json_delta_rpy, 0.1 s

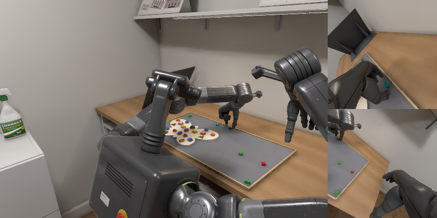R 435 -276 245, 0 0 -100, 100 0 0, 96, tips 15 -12 123, 21 106 124, 4 106 125, -13 107 122, -28 104 102. L 716 145 36, 0 1 -100, -32 -95 0, 25, tips 15 -19 124, 15 -74 125, 7 -43 74, -10 -40 66, -22 -39 60. Base. Camera -215 -515 561, 58 73 -36, 77 -63 -6

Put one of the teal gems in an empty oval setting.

{"left": {"position": {"x": 0.3, "y": 0.9, "z": -3.3}, "grip": 0.17, "thumb": {"thumb_x": 0.0, "thumb_y": 5.7, "thumb_z": 0.1}, "index": {"index_x": 0.0, "index_y": -4.6, "index_z": 0.1}}}
